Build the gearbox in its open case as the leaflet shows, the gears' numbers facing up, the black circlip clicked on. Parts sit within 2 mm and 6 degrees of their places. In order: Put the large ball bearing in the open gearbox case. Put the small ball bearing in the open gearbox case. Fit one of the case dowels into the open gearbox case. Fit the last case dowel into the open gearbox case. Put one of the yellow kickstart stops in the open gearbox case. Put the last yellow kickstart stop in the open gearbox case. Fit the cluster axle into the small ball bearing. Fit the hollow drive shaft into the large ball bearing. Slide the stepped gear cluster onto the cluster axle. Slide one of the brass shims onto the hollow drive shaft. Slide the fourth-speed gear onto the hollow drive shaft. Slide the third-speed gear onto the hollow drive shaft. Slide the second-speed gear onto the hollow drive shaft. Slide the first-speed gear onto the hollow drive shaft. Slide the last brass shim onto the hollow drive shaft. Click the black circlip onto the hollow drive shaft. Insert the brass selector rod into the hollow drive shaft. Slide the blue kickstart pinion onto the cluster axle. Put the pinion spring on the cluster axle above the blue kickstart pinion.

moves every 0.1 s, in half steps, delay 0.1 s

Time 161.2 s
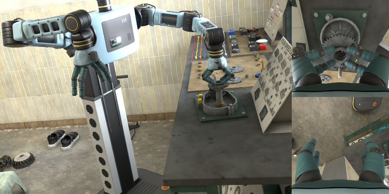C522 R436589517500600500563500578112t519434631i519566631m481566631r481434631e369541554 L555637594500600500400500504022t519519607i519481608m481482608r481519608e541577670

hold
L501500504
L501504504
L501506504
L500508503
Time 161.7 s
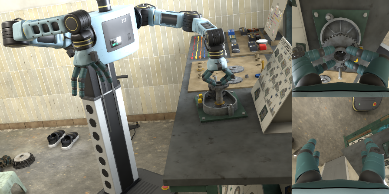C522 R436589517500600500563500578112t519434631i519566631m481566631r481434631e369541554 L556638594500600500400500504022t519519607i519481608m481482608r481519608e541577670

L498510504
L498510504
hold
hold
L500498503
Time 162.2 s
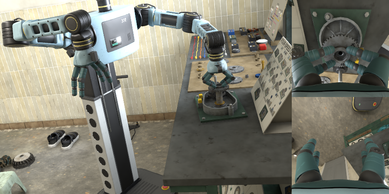C522 R436589517500600500563500578112t519434631i519566631m481566631r481434631e369541554 L556640594500600500400500504022t519519607i519481608m481482608r481519608e541578670

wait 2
L498510504
L498524504
L498542504
L500554503
L498562504
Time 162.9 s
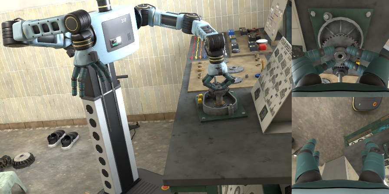C522 R436589517500600500563500578112t519434631i519566631m481566631r481434631e369541554 L555645594500600500400500504022t519519607i519481608m481482608r481519608e540581669

L500560503
L498552504
L500538503
L498522504
hold
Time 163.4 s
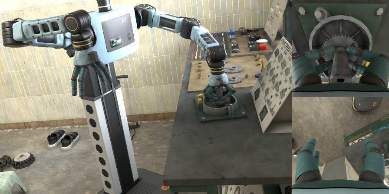C522 R436589517500600500563500578112t519434631i519566631m481566631r481434631e369541554 L555657594500600500400500504022t519519607i519481608m481482608r481519608e538585667

hold
Lt500490494m500516487
L500498503
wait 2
L500500503t500495497i500509494m500509494r500491494
Lt500500499i500500499m500500501r500499500
Lt500502500i500498500m500498500r500502500
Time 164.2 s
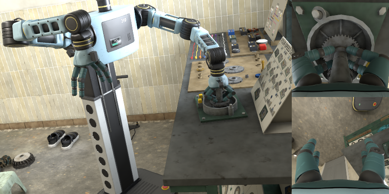C522 R436589517500600500563500578112t519434631i519566631m481566631r481434631e369541554 L555657594500600500400500504022t519519608i519481608m481482608r481519608e538585668

Lt500503500i500496500m500496500r500504500
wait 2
Lt500501501
hold
Lt500501500
hold
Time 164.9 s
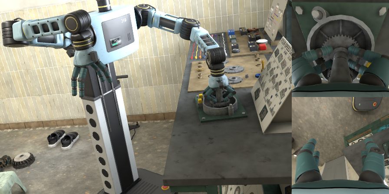C522 R436589517500600500563500578112t519434631i519566631m481566631r481434631e369541554 L555657594500600500400500504030t519523608i519477608m481478608r481523608e538585667

hold
L500472503m500499500
L500442503t500499500
L500406503t500500501i500499501m500499501
L498382504m500499501r500501501
L500366507t500501501
L504366515
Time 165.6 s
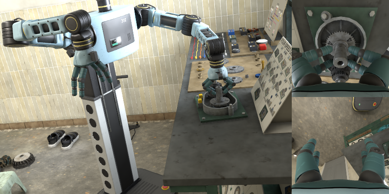C522 R436589517500600500563500578112t519434631i519566631m481566631r481434631e369541554 L555642594500600499400500504031t519523609i519476609m481476609r481523608e541578670

L517396545
L531434580
L542480609
L549512621
L551534627
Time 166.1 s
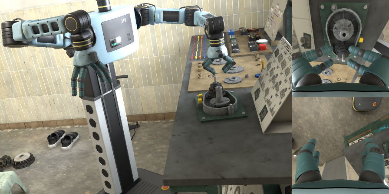C522 R436589517500600500563500578112t519434631i519566631m481566631r481434631e369541554 L561627607501600499400501504031t519524609i519476609m481476609r481524609e547573685

L551542627
L550544628
L550544628
L550544628
L550544628
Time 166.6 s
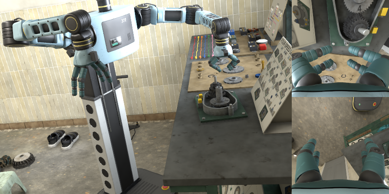C522 R436589517500600500563500578112t519434631i519566631m481566631r481434631e369541554 L571635632500600499400500504031t519524609i519476609m481476609r481524609e547575708

L551544627
L551544627
L550544625
L549546624
L544556617
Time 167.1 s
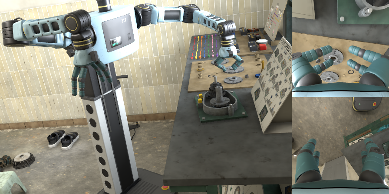C522 R436589518500600500563500578112t519434631i519566631m481566631r481434631e369541554 L582645658500600499400500504031t519524609i519476609m481476609r481524609e543575724

L540566605
L528570577
L518566547
L507546522
hold
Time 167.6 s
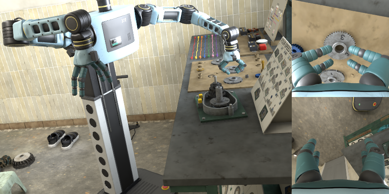C522 R436589518500600500563500578112t519434631i519566631m481566631r481434631e369541554 L589658675499600500400499504031t519524609i519476609m481476609r481524609e541577728

hold
hold
hold
hold
hold
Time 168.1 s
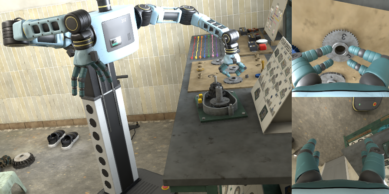C522 R436589518500600500563500578112t519434631i519566631m481566631r481434631e369541554 L589660675500600500400500504031t519524609i519476609m481476609r481524609e541577728

hold
L499498498
hold
L499498498
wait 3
L498510501
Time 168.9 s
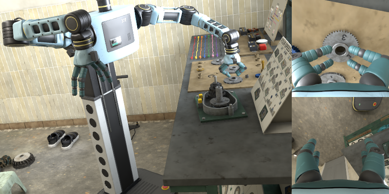C522 R436589518500600500563500578112t519434631i519566631m481566631r481434631e369541554 L589660675500600500400500504031t519524609i519476609m481476609r481524609e541578728

L498522501
L498528501
L498528501
L500522503
L498514501
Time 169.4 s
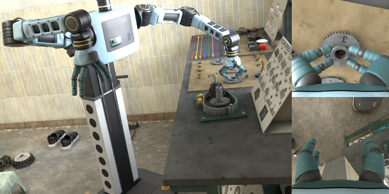C522 R436589518500600500563500578112t519434631i519566631m481566631r481434631e369541554 L589665675500600500400500504031t519524609i519476609m481476609r481524609e541579727

L498508501
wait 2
Lm500499501r500501501
Lt500501501i500499501
hold
Lt500495500i500505500m500505500
hold
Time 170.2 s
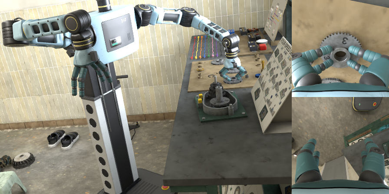C522 R436589518500600500563500578112t519434631i519566631m481566631r481434631e369541554 L589665675500600500400500504031t519524609i519476609m481476609r481524609e541580726

Lt500495500i500505500
Lt500501500i500505500m500499500
Lt500498498i500503498m500504498r500496498
Lt500492495i500510493m500512493r500488493
Lt500488492i500516488m500518488r500482488
Lt500488492i500516488m500518487r500482488
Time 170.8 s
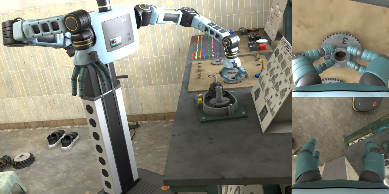C522 R436589518500600500563500578112t519434631i519566631m481566631r481434631e369541554 L589666675500600500400500504020t519519608i519483607m481481608r481521607e541580726

L498498501t500489493i500515489m500517488r500484490
L498492501
L500478497
L503458488
L509440463e513484480
L518430428e522488450
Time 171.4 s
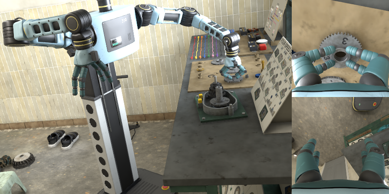C522 R437589518500600500563500578112t519434631i519566631m481566631r481434631e369541554 L590661673500600500400500504019t519518607i519483607m481481608r481521608e542578726

L524434396e531498416
L524444373e530502394
L517452364
L506454360
L492454360
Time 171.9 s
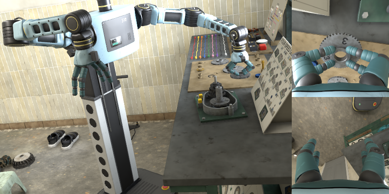C522 R437589517500600500563500578112t519434631i519566631m481566631r481434631e369541554 L595650648499600500400499504019t519518607i519483607m481481608r481521608e547578706

L479454363
L462454368
L449454370
L434454377
L420454385
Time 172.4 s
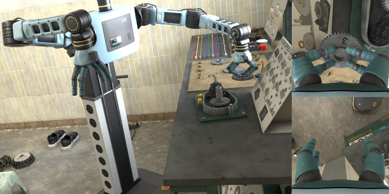C522 R436589517500600500563500578112t519434631i519566631m481566631r481434631e369541554 L587642621500600500400500504019t519518607i519483607m481481608r481521608e546577685

L407456395
L397458405
L390462415
L383468423
L393484438
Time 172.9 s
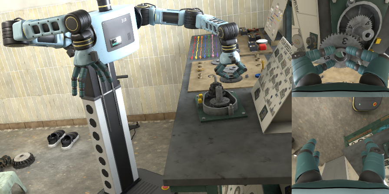C522 R436589517500600500563500578112t519434631i519566631m481566631r481434631e369541554 L567634600500600500400500503019t519518607i519483607m481481608r481521608e543574674

L416508456
L446520476
L473516491
hold
hold
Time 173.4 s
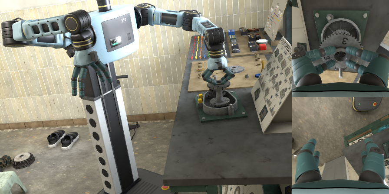C522 R436589517500600500563500578112t519434631i519566631m481566631r481434631e369541554 L556637594500600500400500504019t519518607i519483607m481481608r481521608e541576670

hold
hold
Lm500518486r500484489
hold
L500496507
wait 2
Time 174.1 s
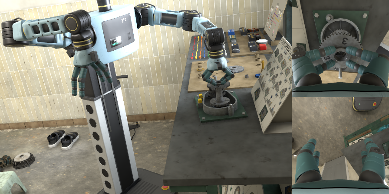C522 R436589517500600500563500578112t519434631i519566631m481566631r481434631e369541554 L556637594500600500400500504019t519518607i519483607m481481608r481521608e541576670

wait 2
L500500503
L498504501
L498508501
L500510503
L498510504
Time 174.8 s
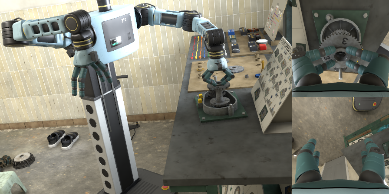C522 R436589517500600500563500578112t519434631i519566631m481566631r481434631e369541554 L556638594500600500400500504019t519518607i519483607m481481608r481521608e541577670

L498508504
L498504504
hold
L500498503
hold
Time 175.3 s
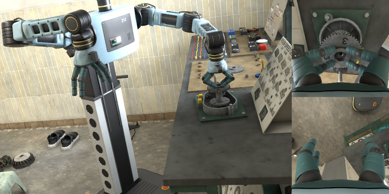C522 R436589517500600500563500578112t519434631i519566631m481566631r481434631e369541554 L556640594500600500400500504019t519518607i519483607m481481608r481521608e541577669

hold
hold
L498506504
L498518504
L498532504
L500540503
